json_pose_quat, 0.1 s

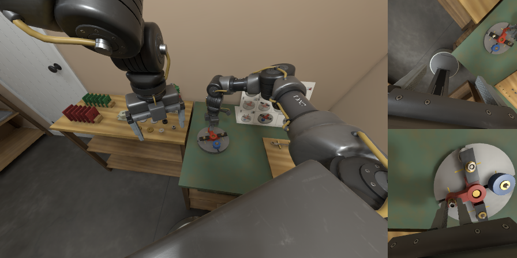R 574 -346 67, 0 0 -100, -96 29 0, 21. L 384 -45 389, 0 0 -100, 0 -100 0, 110. Base. Camera 121 -31 674, 60 -26 -76, -40 -92 0
{"right": {"position": [0.574, -0.346, 0.067], "rotation": [0.000, 0.597, -0.802, -0.001], "gripper": 0.021}, "left": {"position": [0.384, -0.045, 0.389], "rotation": [0.000, 1.000, 0.000, 0.000], "gripper": 0.110}, "base": [0.000, 0.000, 0.000]}

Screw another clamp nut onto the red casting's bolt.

{"right": {"position": [0.574, -0.346, 0.066], "rotation": [0.000, 0.784, -0.620, -0.001]}}
